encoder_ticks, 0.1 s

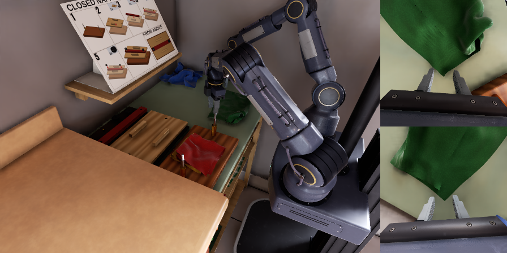R joints -3 33 -24 90 -9 51 -146, 498 -359 51, 4 -3 -100, 72 69 0, 39. L joints -26 60 19 71 -35 68 -76, 488 -105 52, 0 0 -100, -74 67 0, 42. Torso joints 438. Base. Camera 161 797 680, 35 -71 -61, -89 -45 1
2019,2419,1769,3070,1941,2632,383,39,1751,2732,2265,2853,1651,2824,1181,42,438,0,0,2048

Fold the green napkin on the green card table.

2018,2418,1769,3072,1941,2631,386,39,1751,2733,2264,2850,1653,2826,1185,42,438,0,0,2048
